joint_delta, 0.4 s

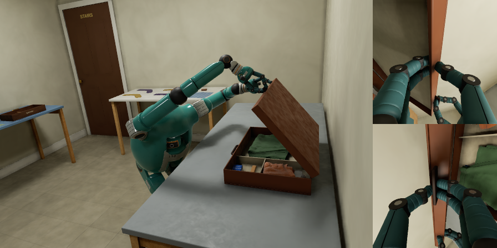R joints 161 8 -67 32 -97 71 33, 594 267 1205, 65 45 -61, -53 -30 -79, 3, tips 0 -10 145, 12 11 146, -12 10 147. L joints 148 137 -91 139 -156 42 72, 501 445 1182, 97 14 19, -18 -11 98, 0, tips 0 7 144, 12 -9 147, -12 -12 148. Torso joints 312. Base. Camera 1458 -863 1506, -77 55 -31, 61 79 -10

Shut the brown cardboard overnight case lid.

R499501500501500499500497t500521488i500483491m500482490 L499496502501508500499509t500505500i500495500m500495500 B500500500
